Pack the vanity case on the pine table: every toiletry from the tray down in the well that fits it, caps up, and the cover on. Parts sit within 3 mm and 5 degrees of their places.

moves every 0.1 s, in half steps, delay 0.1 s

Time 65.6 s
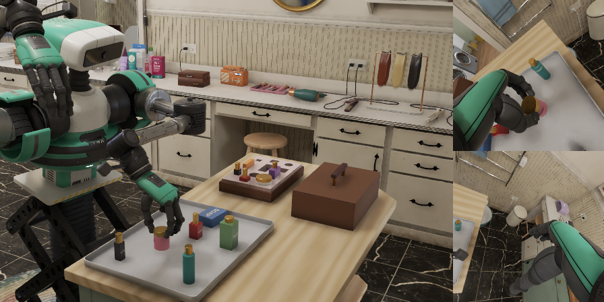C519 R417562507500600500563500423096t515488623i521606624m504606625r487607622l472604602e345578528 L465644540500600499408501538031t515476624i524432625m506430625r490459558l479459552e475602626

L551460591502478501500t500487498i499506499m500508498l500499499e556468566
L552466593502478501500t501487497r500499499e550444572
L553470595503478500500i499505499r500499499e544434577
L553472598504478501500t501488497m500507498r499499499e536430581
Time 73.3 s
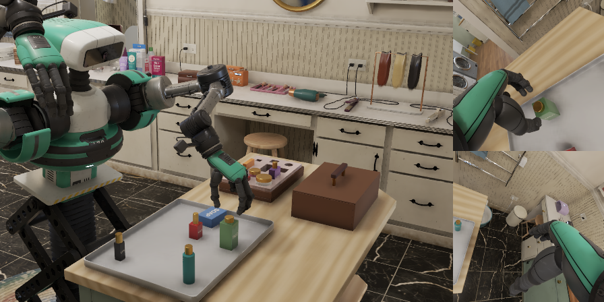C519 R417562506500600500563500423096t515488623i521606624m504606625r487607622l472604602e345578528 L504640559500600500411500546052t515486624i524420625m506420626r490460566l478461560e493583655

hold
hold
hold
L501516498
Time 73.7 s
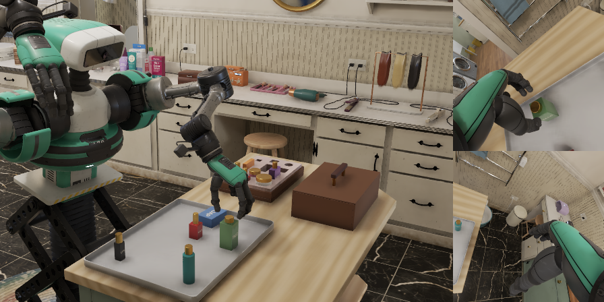C519 R417562507500600500563500423096t515488623i521606624m504606625r487607622l472604602e345578528 L504642559500600499411500546052t515486624i524420625m506420626r490460566l478461560e493585655

L501532498
L501550498
L503558500t500497500i500503500m500503500
L503550500t500491500i500508500m500509500
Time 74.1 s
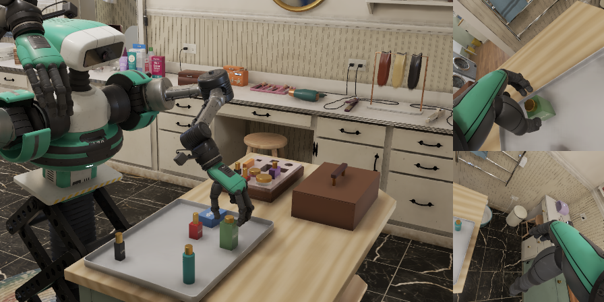C519 R417562507500600500563500423096t515488623i521606624m504606625r487607622l472604602e345578528 L504649559500600500411500546052t515486624i524420625m506420626r490460566l478461560e494587654

L501534498t500495500i500506500m500506500
L501518498t501490498i500504499m500505498r500500499l501500499
Lt500499500i500502500m500503500r500501500l501500500
Lt500497500i500504500m500505500r500501500
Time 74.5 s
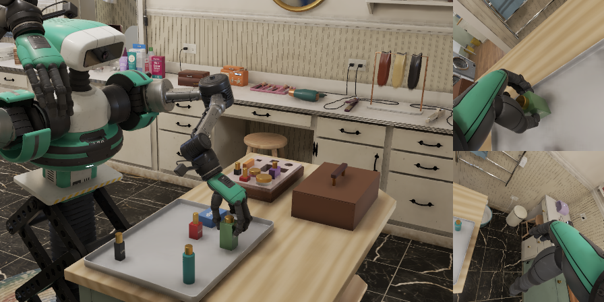C519 R417562507500600500563500423096t515488623i521606624m504606625r487607622l472604602e345578528 L504654559500600499411500546035t515477624i524428625m506428625r490460566l479461559e494590654

Lt500503501m500499501
Lt500496499i500502499m500502499r500499500
Lt502481495i499507498m500508497r500499498l500500498
Lt503469490i498513497m500515495r500500497
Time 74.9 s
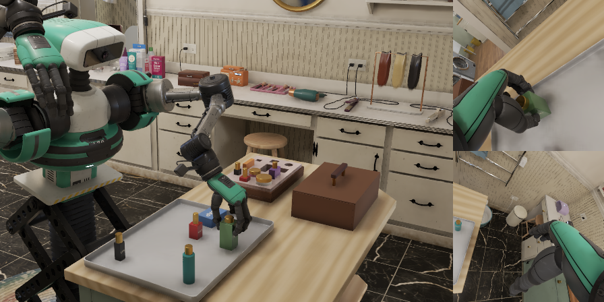C519 R417562507500600500563500423096t515488623i521606624m504606625r487607622l472604602e345578528 L504654559500600499411500546033t515478624i524430625m506429625r490460566l479461559e494590654

L503502500t503467488i498516496m500516494r500500497l500500497
L502492501t503468488i498517495m499517493r500500497e498482506
L504478505r500500497l501500498
L512460525t503470489m499516494r500500497l501499498
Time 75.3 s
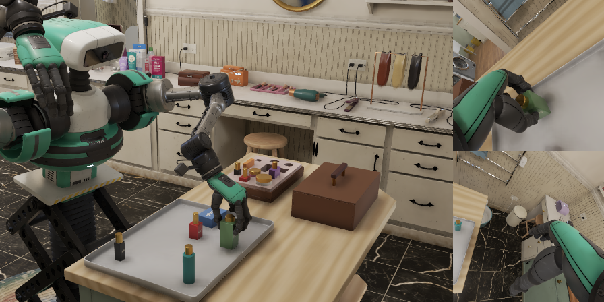C519 R417562507500600500563500423096t515488623i521606624m504606625r487607622l472604602e345578528 L504652559500600499411500546030t515475624i523430625m506430625r490460562l479461556e494588654

L522448549t502472491i499515496m500515495r500500497l500499498
L533446572t502474492i499514497m500514496l500500498
L538448585t502476493i499512497m500513496r500499497l500500498e517474595
L540454593t501479494i499511497m500512496l500499498e511478600
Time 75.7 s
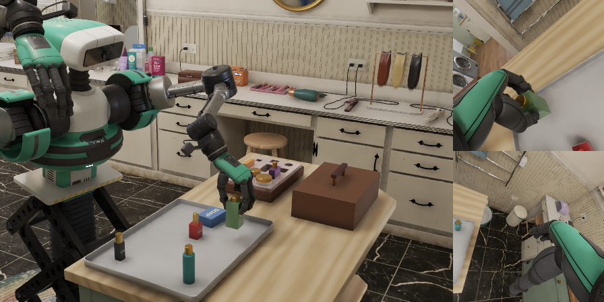C519 R417562507500600500563500423096t515488623i521606624m504606625r487607622l472604602e345578528 L509643570500600499411501546031t515476624i523430625m506430625r490460559l479460553e496585664

L540458596t501481495i499509498m500510497e506484604
L542464597t501482496i499508498m500509497r499499499l500499499e500492605
L543464596t501483496l500499499
L543468599r500499499
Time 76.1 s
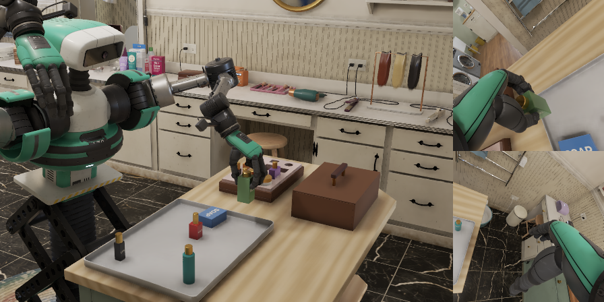C519 R417562507500600500563500423096t515488623i521606624m504606625r487607622l472604602e345578528 L516634590500600498411501546031t515476624i523431625m506430625r490459557l478458551e498583685

L542472600r500498499
L542474600t501481495
L542476600
L544480601t501480495i499509498
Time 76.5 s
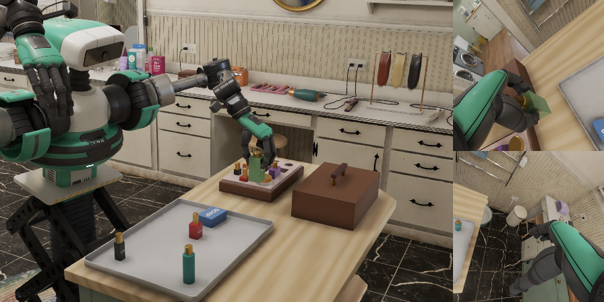C519 R417562507500600500563500423096t515488623i521606624m504606625r487607622l472604602e345578528 L524627611500600498411501546031t515476624i523430625m506430625r490457556l478458551e495586705

L544482601m499510496
L544486601
L544490601
L546496602
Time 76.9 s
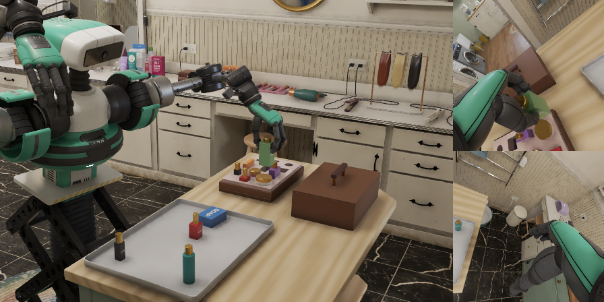C519 R417562507500600500563500423096t515488623i521606624m504606625r487607622l472604602e345578528 L533623632500600499411501546031t515476624i523431625m506431625r490457556l478458551e488593722

L544502604t502479494
L544508604
L542518600
L541534595i499510498e459534535
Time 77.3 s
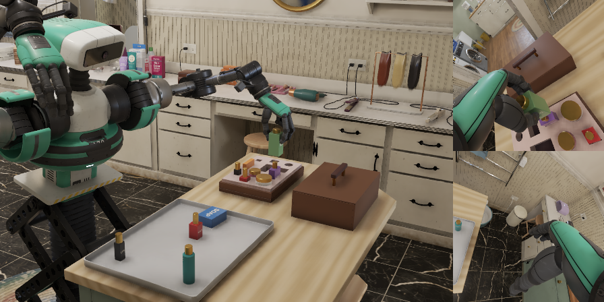C519 R417562507500600500563500423096t515488623i521606624m504606625r487607622l472604602e345578528 L542624656500600498411501546031t515476624i523430625m506431625r490457556l478458551e477602736

L537550587t501478494e461536529
L529568564e466534525
L519574540t501479494e473526518
L509564518e482516512
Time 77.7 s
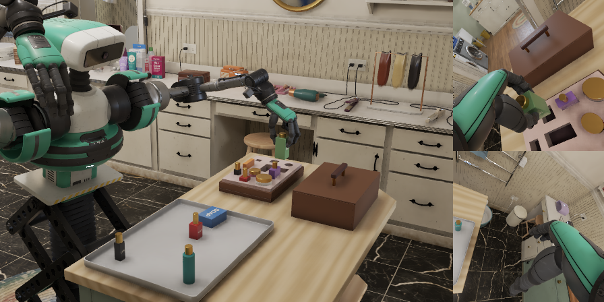C519 R417562507500600500563500423096t515488623i521606624m504606625r487607622l472604602e345578528 L548634669500600499411501546031t515476624i523430625m506430625r490457556l478458551e471608741

L504542505
L501522498
hold
hold
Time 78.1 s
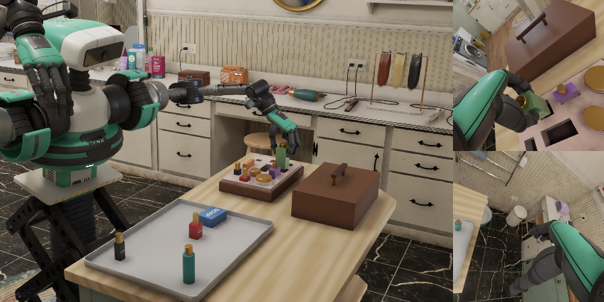C519 R417562507500600500563500423096t515488623i521606624m504606625r487607622l472604602e345578528 L548642671500600499411501546031t515476624i523430625m506430625r490457556l478458551e469610742

hold
L501506498497502500500
L502510497496502502500
L502514497
L502514497
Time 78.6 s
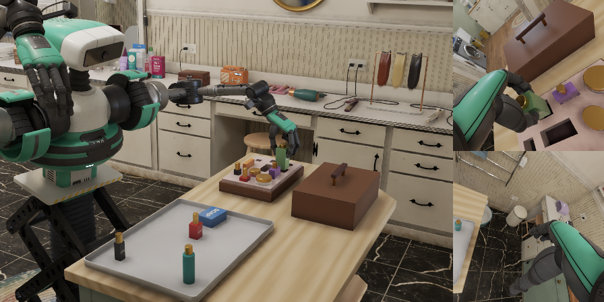C519 R417562507500600500563500423096t515488623i521606624m504606625r487607622l472604602e345578528 L548642671500600497412501547031t515476624i523430625m506430625r490457556l478458551e468610742

L501516498
L500516500
hold
hold
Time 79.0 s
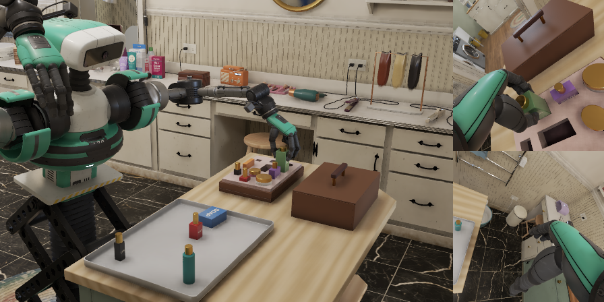C519 R417562507500600500563500423096t515488623i521606624m504606625r487607622l472604602e345578528 L548645671499600497412501547031t515476624i523430625m506430625r490457556l478458551e468610743

hold
L502514497
L501524498
L501530498
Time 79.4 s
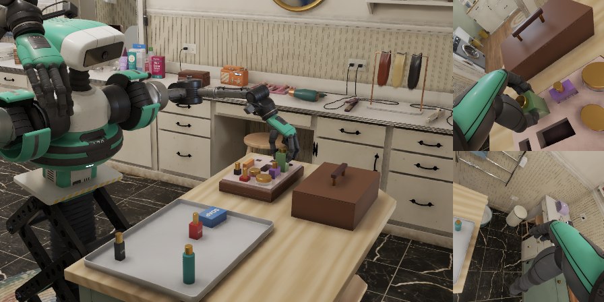C519 R417562507500600500563500423096t515488623i521606624m504606625r487607622l472604602e345578528 L548647671499600497412501547031t515476624i523430625m506430625r490457556l478458551e468610743

L501526498t501485496i500507498m500507498
L501520498t500495499i500502499m500503499
L503512500t500501500i500499500m500499500
Lt500501500i500499500m500499500
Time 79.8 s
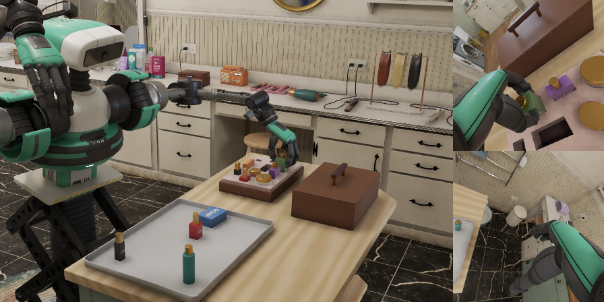C519 R417562507500600500563500423096t515488623i521606624m504606625r487607622l472604602e345578528 L548651671499600497412501547033t515477624i524430625m506430625r490457556l478458551e468610743

L501504498t500501500i500498500m500498500
Lt500502500i500498500m500498500
L501500498t500505500i500495500m500495500r500501501l500501501
L501490498r500501502l500500503
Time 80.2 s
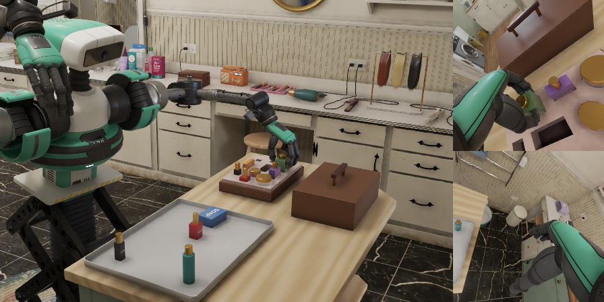C519 R417562507500600500563500423096t515488623i521606624m504606625r487607622l472604602e345578528 L548651671499600497412501547039t515480624i524426625m506426625r490457556l478458551e468610743

L501476496499502502500r500502506l500501504
L493456483499510504500r500501504l501502506
L483444469499518509500t501502500i500498500m500498500r500503504
L473448452498528513500t501507500i500492500m500492500r500502503l500500502
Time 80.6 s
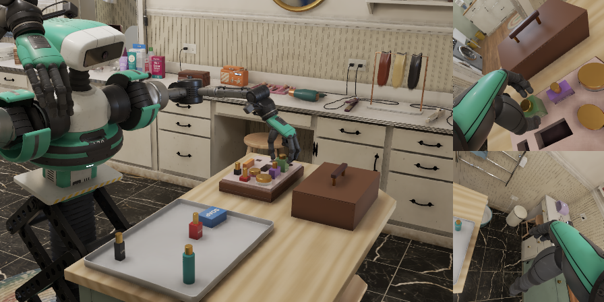C519 R417562507500600500563500423096t515488623i521606624m504606625r487607622l472604602e345578528 L547644669498600496414500551045t515483624i524424625m506423625r490459561l478460557e468610743

L467462443497534515500t500513500i500487500m500487500r500501503l500500502
L465474439496536517500t500516500i500484500m500484500
L465484439496534517500t500517500i500484500m500484500
L463492438497536518500t500516499i500485499m500484500r500499501l501501501
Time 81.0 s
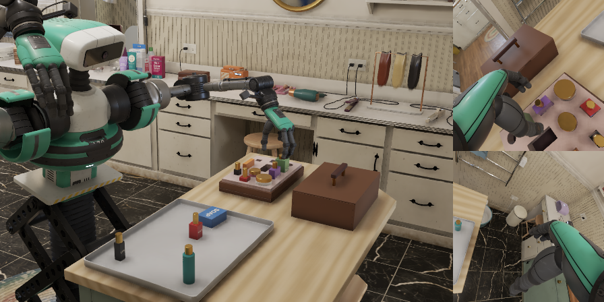C519 R417562507500600500563500423096t515488623i521606624m504606625r487607622l472604602e345578528 L540636657486599496428493569077t515499625i524407626m506407626r490461565l478460559e474605739

L463496438497536518500r500499501
L463500438496536519500t500505499i500496499r500499501
L463504438495536518500
L463506438496536517500i500499500
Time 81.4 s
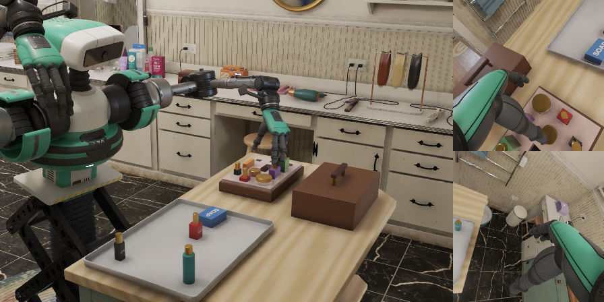C519 R417562507500600500563500423096t515488623i521606624m504606625r487607622l472604602e345578528 L530635643472596499453487587096t515512623i524395624m506394626r490460566l479461560e483599730

Re504498501 L463508438496534517500e532472454
L464512436496534517500
L464512436496534517500
L463516438497536518500
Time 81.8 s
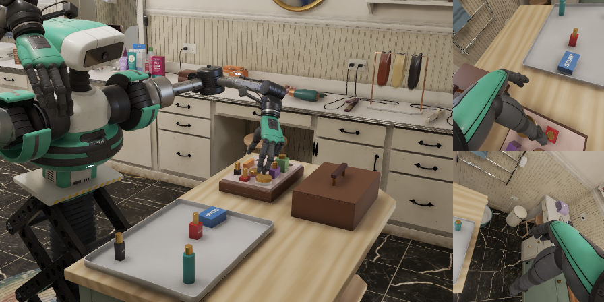C519 R417562507500600500563500423096t515488623i521606624m504606625r487607622l472604602e345578528 L523636632463593504474486596096t515512623i524394624m506394626r490460566l479461560e488595723

L463516438496536517500
L461520437495536518500
L463520435495534518500e528490425
L463522435497536518500
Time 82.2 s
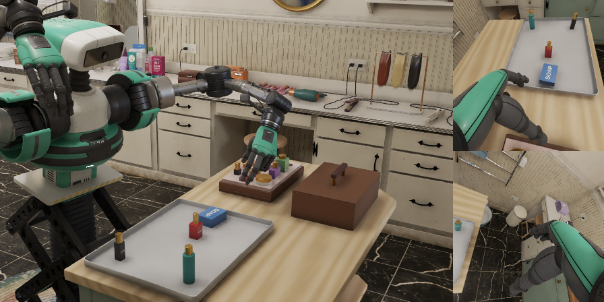C519 R417562507500600500563500423096t515488623i521606624m504606625r487607622l472604602e345578528 L515638620454588512502487599096t515512623i524394624m506394626r490460566l479461560e495593710

L461524437496536517500
L460530438496536517500
L461530437496534517500
L463534435496534517500
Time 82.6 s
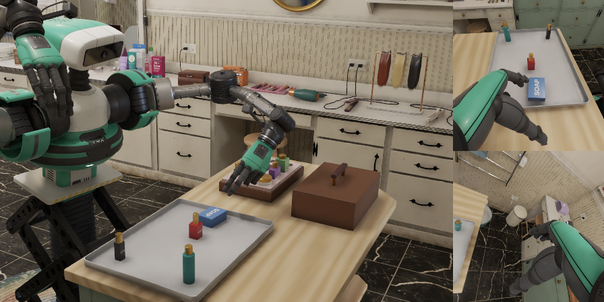C519 R417562507500600500563500422096t515488623i521606624m504606625r487607622l472604602e345578528 L507643607449583522528492596096t515512623i524394624m506394626r490460566l479461560e500594692

L461538437496534517500e503544405
L464546440497534515500e495554406
L466550447498530513500e489556412
L479544464499518509500e486542439
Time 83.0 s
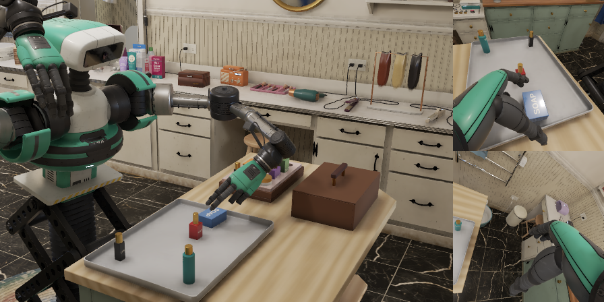C519 R417562507500600500563500422096t515488623i521606624m504606625r487607622l472604602e345578528 L499650595447578533551498586096t515512623i524394624m506394626r490460566l479461560e500603672

L490536483499508504500e491526472
L500522497
hold
hold
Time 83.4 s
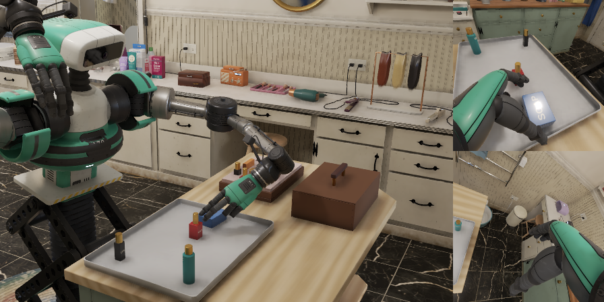C519 R417562507500600500563500423096t515488623i521606624m504606625r487607622l472604602e345578528 L497656592446576536556501583096t515512623i524394624m506394626r490460566l479461560e498610664

hold
hold
Li498500500m500506500
Li496500500m499530495
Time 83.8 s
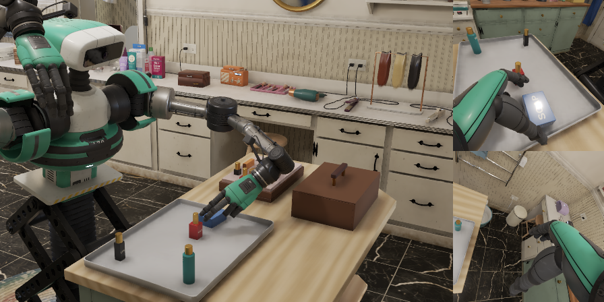C519 R417562507500600500563500423096t515488623i521606624m504606625r487607622l472604602e345578528 L497656592446576536556500583096t515512623i524394624m506394626r490460566l479461560e498610664

Li493500500m499553475
Li493500500m500550459
Lm501527458
hold
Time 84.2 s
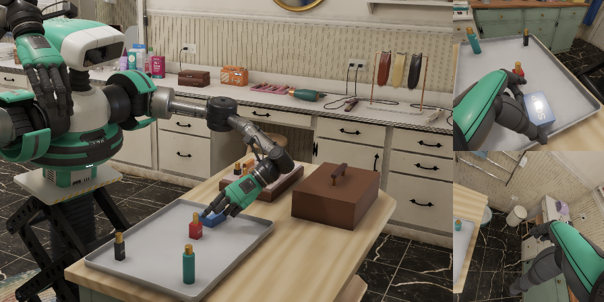C519 R417562507500600500563500423096t515488623i521606624m504606625r487607622l472604602e345578528 L497656592446576536556500583074t515512623i516394624m505453592r490460566l479461560e498610664

hold
Lm500501497
hold
Lm500500499
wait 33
L501506498t500493501i500503501
L501510498t500491501i500508501
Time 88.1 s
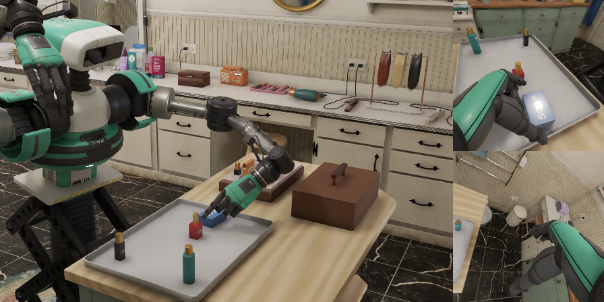C519 R417562507500600500563500423096t515488623i521606624m504606625r487607622l472604602e345578528 L497656592446576536556500583071t515512623i515396624m506456574r490460566l479461560e498610664

L501514498t500492501i500505501
L503516500t500495501i500502500
L503518500500502500500t500497500
L504518498t500497500
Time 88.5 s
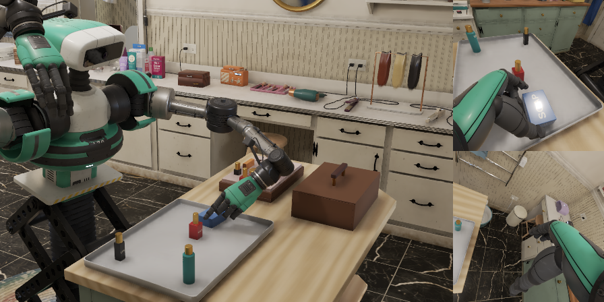C519 R417562507500600500563500423096t515488623i521606624m504606625r487607622l472604602e345578528 L497658592446576536556500583057t515502624i515406627m506456574r490460566l479461560e498611664

L502516497
L501514498i500496498
Lt500499500i500495498
Lt500491501i500501500m500500499r500500499l500500499
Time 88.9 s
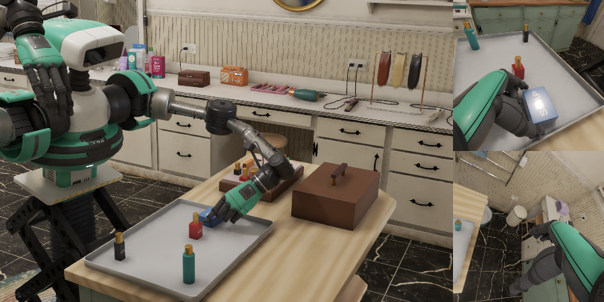C519 R417562507500600500563500423096t515488623i521606624m504606625r487607622l472604602e345578528 L497661592447576536557500582053t515500624i515407627m506456574r490460566l479461560e498613663

Lt500498500i500493498m501500500r500500501
Lt500497500i500498498m501500500r500500501
Lt500495500i500498500r499500500
Lt501479499i501517502m500500497r500500497l500499498
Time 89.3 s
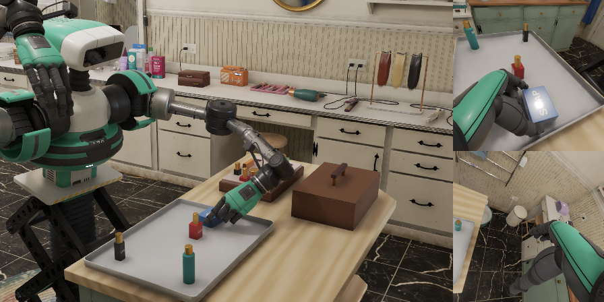C519 R417562507500600500563500423096t515488623i521606624m504606625r487607622l472604602e345578528 L497661592447576536557500582051t515496625i515405627m507456574r490460566l479461559e498613663

Lt502466495i502533500l501500497
Lt502466493i502534498m499500497r500500497l501500497
Lt503464493i501530498m500500497r500500497l501500498
Lt503463493m500500497r500500497l500500498
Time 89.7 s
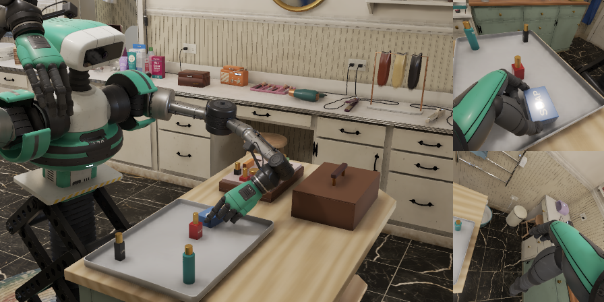C519 R417562507500600500563500423096t515488623i521606624m504606625r487607622l472604602e345578528 L497660592447577536557501582044t515493625i516411628m507456571r490460563l479461556e498613663

L501504498t502466493i501531498m500500497r500500497l500500498
Lt502467494m500500497r500500497l500499498
hold
Lm500500497r500499498l500499498
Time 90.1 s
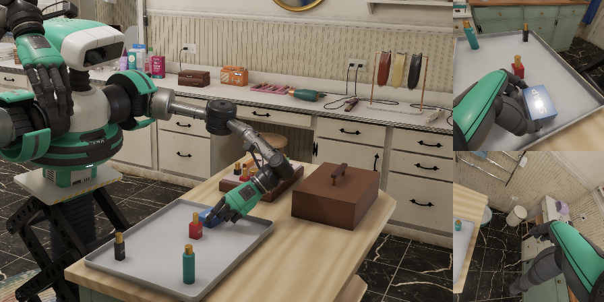C519 R417562507500600500563500423096t515488623i521606624m504606625r487607622l472604602e345578528 L497661592447576536557500582042t515490625i515409627m507456566r490460559l479460553e498613663

L503502500
L503492500
L503476502498498499500m500499498r500499499l500499499
L509452518494498491500
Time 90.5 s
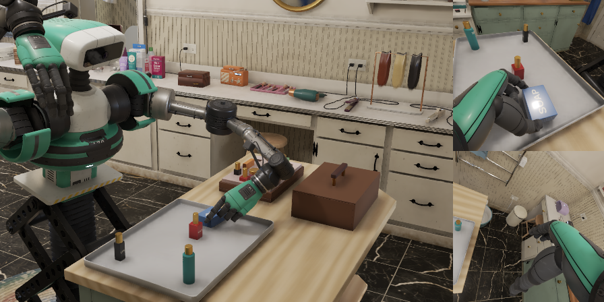C519 R417562507500600500563500423096t515488623i521606624m504606625r487607622l472604602e345578528 L497659592447577536557500582042t515490625i515409627m506456564r490459558l478459552e498612663

L519434540490498483500
L526428560484498474500r499499499e516444599
L528434571480498469500e508446615
L529442577478498468500e499456614
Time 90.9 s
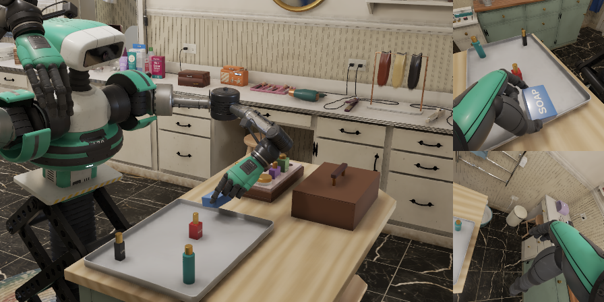C519 R417562507500600500563500423096t515488623i521606624m504606625r487607622l472604602e345578528 L501647601458586529555499583043t515490625i515409627m506455563r490458557l478458551e501605676

L529452577478498468500
L531456575478498468500
L529462577480498469500
L529466577480498469500
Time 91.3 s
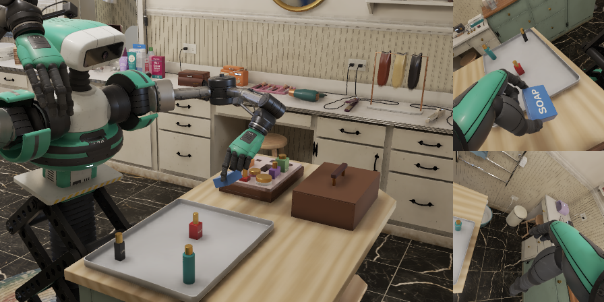C519 R417562507500600500563500423096t515488623i521606624m504606625r487607622l472604602e345578528 L507637616480597514554499584043t515490625i515409627m506455563r490458556l478458551e499599700

L529468577481498467500
L529474577480498466500
L531476575478498468500
L531480575480498469500
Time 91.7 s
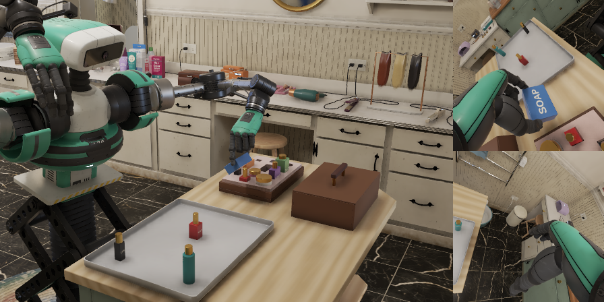C519 R417562507500600500563500423096t515488623i521606624m504606625r487607622l472604602e345578528 L513630632504600499552499585043t515490625i515409627m506455563r490458556l478458551e490599720

L529484577481498467500
L529488577480498466500
L529492577478498468500
L528498575480498469500e426522561
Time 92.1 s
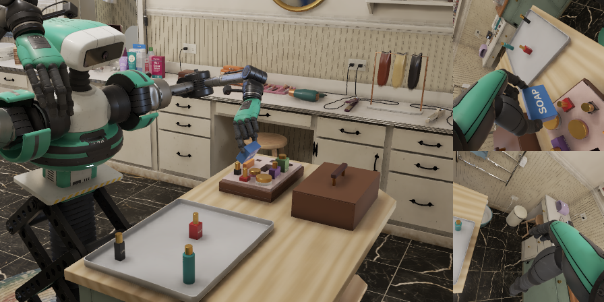C519 R417562507500600500563500423096t515488623i521606624m504606625r487607622l472604602e345578528 L520626647528595485550499587043t515490625i515409627m506455563r490458556l478458551e477602736

L528504575480498469500e421530554
L531510575480498466500e419532546
L531518575480498466500e415532541
L531530575480498469500e418534533
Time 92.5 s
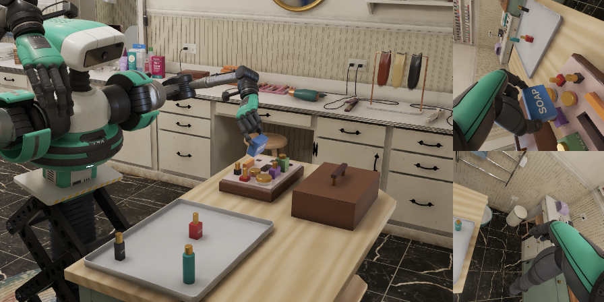C519 R417562507500600500563500423096t515488623i521606624m504606625r487607622l472604602e345578528 L526627663549583472549500587043t515490625i515409627m506455563r490458556l478458551e460607747

L528546571482498470500
L523564558484498474500t501467494r500499499
L517576541489500480500
L510566521495500489500
